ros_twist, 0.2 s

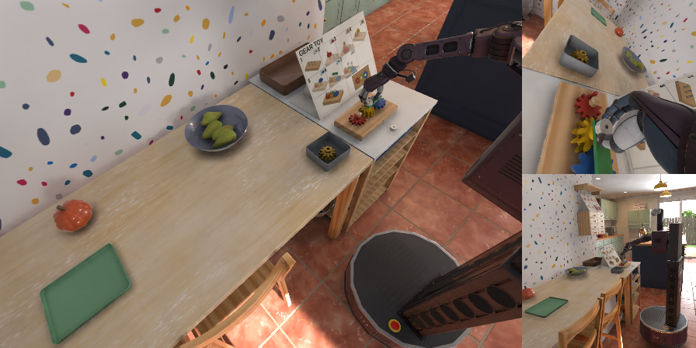R 565 -163 96, 1 0 -100, 46 89 0, 19, tips 12 24 104, 20 56 105, 5 56 105, -8 33 49, -17 33 45. Base. Camera 54 601 809, 54 -24 -81, -54 -83 -11

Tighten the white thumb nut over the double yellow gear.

twist: {linear: {x: 0.000, y: 0.000, z: 0.000}, angular: {x: 0.00, y: 0.00, z: -1.21}}
gripper: {position: 0.004}
thumb: {thumb_x: 0.000, thumb_y: 0.008, thumb_z: -0.005}
index: {index_x: -0.002, index_y: -0.005, index_z: -0.002}
middle: {middle_x: 0.000, middle_y: 0.000, middle_z: 0.000}
ring: {ring_x: 0.000, ring_y: 0.000, ring_z: 0.000}
little: {little_x: -0.002, little_y: 0.001, little_z: -0.006}
cmd_vel: {linear: {x: 0.000, y: 0.000}, angular: {z: 0.00}}
